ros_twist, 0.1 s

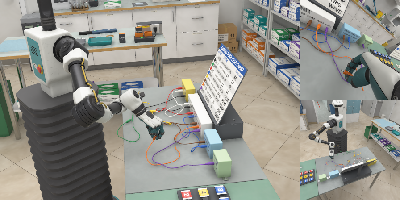R 241 -424 86, 0 0 -100, 53 -85 0, 7, tips 15 36 124, 23 58 125, 7 58 124, -10 42 56, -22 42 51. Base. Camera -604 -1549 969, 53 72 -44, 79 -62 -6

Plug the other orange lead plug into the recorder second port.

twist: {linear: {x: 0.097, y: -0.214, z: -0.014}, angular: {x: 0.01, y: -0.07, z: -0.97}}
gripper: {position: 0.000}
thumb: {thumb_x: 0.000, thumb_y: 0.000, thumb_z: 0.000}
index: {index_x: 0.000, index_y: 0.000, index_z: 0.000}
middle: {middle_x: 0.000, middle_y: 0.000, middle_z: 0.000}
ring: {ring_x: 0.000, ring_y: 0.000, ring_z: 0.000}
little: {little_x: 0.000, little_y: 0.000, little_z: 0.000}
cmd_vel: {linear: {x: 0.000, y: 0.000}, angular: {z: 0.00}}
